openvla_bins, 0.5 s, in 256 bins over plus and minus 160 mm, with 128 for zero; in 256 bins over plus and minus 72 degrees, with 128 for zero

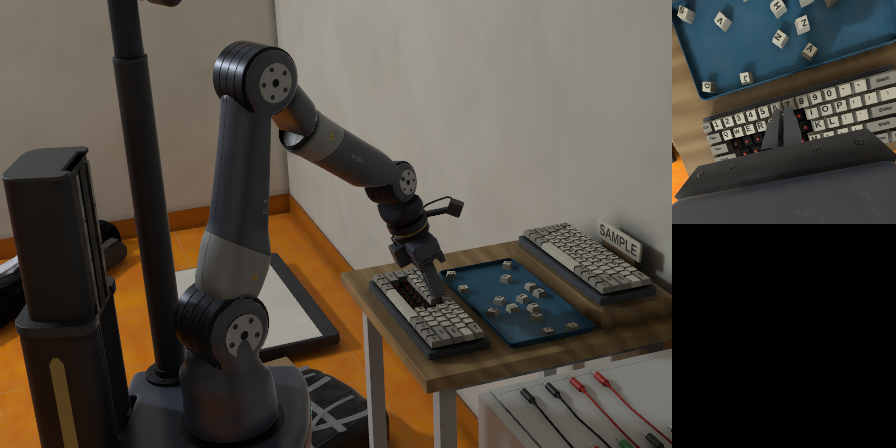R 174 113 1772, 38 82 44, 30 34 -89, 4. Camera 816, -6 -93 -37

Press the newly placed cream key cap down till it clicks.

141 113 117 127 116 123 46
